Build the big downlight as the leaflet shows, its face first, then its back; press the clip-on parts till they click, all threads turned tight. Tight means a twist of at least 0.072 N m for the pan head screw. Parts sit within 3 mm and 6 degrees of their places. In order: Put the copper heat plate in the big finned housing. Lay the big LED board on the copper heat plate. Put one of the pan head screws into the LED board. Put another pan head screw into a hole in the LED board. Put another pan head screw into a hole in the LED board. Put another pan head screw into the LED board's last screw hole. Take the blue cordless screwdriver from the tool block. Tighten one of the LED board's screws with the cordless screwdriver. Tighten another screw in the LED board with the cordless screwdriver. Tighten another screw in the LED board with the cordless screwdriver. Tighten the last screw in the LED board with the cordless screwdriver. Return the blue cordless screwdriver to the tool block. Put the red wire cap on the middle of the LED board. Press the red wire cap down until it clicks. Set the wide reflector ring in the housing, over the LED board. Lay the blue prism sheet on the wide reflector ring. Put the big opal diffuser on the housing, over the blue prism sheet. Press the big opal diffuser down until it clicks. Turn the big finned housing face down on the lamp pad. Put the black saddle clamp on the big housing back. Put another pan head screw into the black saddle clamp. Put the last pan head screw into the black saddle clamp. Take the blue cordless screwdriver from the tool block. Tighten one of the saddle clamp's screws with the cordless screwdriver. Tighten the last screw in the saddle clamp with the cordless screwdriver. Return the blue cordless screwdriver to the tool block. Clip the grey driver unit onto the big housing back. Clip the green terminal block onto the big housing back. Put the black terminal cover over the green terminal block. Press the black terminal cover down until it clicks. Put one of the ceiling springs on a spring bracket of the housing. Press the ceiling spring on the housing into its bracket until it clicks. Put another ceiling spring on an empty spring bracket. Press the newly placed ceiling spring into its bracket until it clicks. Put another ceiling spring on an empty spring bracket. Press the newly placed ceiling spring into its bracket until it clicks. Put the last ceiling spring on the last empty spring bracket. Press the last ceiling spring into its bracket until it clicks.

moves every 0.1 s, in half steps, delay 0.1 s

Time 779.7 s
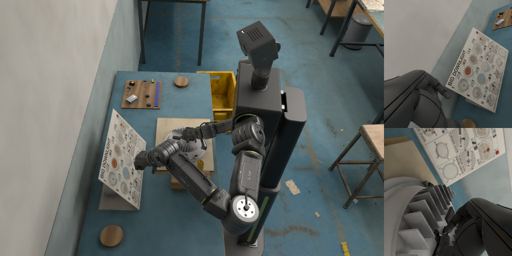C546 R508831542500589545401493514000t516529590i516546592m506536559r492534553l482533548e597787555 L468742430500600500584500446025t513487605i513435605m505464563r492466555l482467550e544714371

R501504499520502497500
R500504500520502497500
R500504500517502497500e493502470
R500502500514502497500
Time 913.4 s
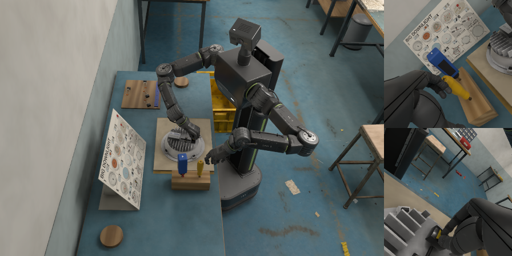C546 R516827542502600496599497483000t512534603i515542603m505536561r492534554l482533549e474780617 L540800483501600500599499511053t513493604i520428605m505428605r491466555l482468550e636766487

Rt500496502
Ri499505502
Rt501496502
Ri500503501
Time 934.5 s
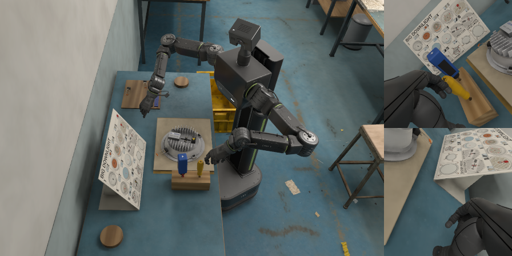C546 R445834595478597511455500411021t513516604i513563605m505536562r491534555l482533550e479773684 L540800483500600500599500511053t513493604i520428605m505428605r491466555l482468550e637766487

R452502593506544508500
R452502593506544508500
R452504593507544507500
R449504593507544507500
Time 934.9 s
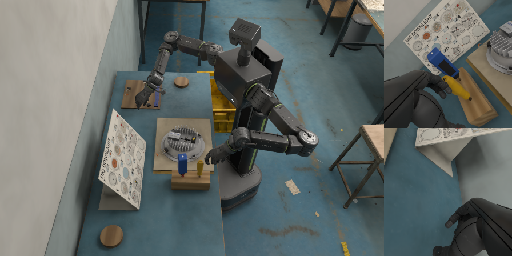C546 R437835611478596519433499425021t513516604i513563605m505536562r491534555l482533550e484772691 L540800483500600500599500511053t513493604i520428605m505428605r491466555l482468550e637766487

R449504593508544506500e514492520
R449502593508544506500e510492513
R451502595508544506500e509490511
R451502595508544506500
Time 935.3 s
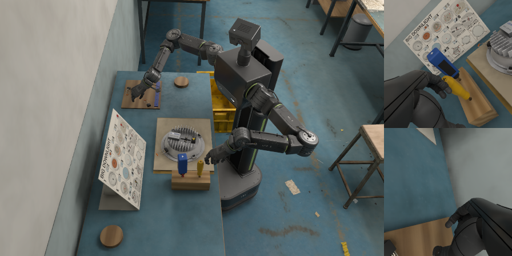C546 R428836628481594529417500445021t513516604i513563605m505536562r491534555l482533550e486771694 L540800483500600500599500511053t513493604i520428605m505428605r491466555l482468550e637766487

R451502595508544506500
R449502593510544504500
R449504593510544504500
R452502588511544503500
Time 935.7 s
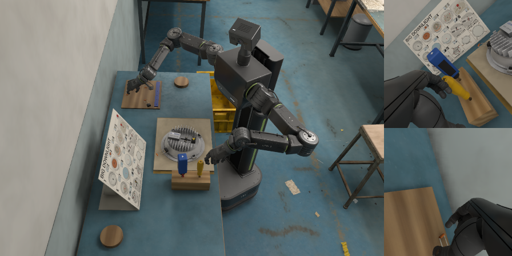C546 R419836644488592537405500468021t513516604i513563605m505536562r491534555l482533550e487770695 L540800483500600500599500511053t513493604i520428605m505428605r491466555l482468550e637766487

R458502576510544501500
R466500559510542501500
R477500542510540501500
R487500524507528501500
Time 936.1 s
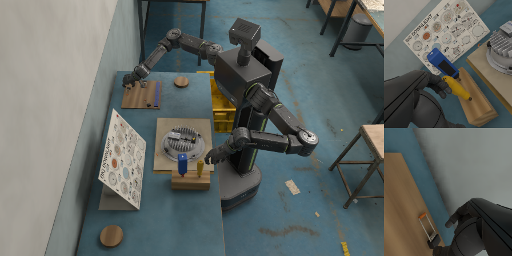C546 R413837657497590544400500493021t513516604i513563605m505536562r491534555l482533550e485772692 L540800483500600500599500511053t513493604i520428605m505428605r491466555l482468550e637766487

R496500510504516501500
hold
hold
hold
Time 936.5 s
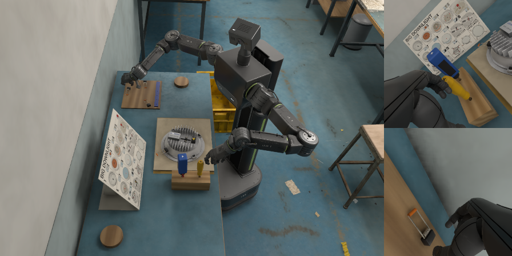C546 R412837659501589547400500503021t513516604i513563605m505536562r491534555l482533550e484772690 L540800483501600500599499511053t513493604i520428605m505428605r491466555l482468550e637766487

hold
hold
hold
R501500499
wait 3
R501514504500506500500
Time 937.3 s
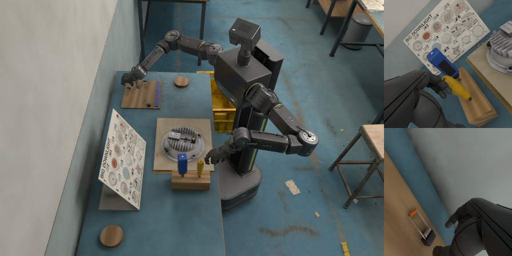C546 R412837658501588547400500503021t513516604i513563605m505536562r491534555l482533550e483772690 L540800483501600500599499511053t513493604i520428605m505428605r491466555l482468550e637766487

R501530510500510500500
R501540510
R501538504
R503526503
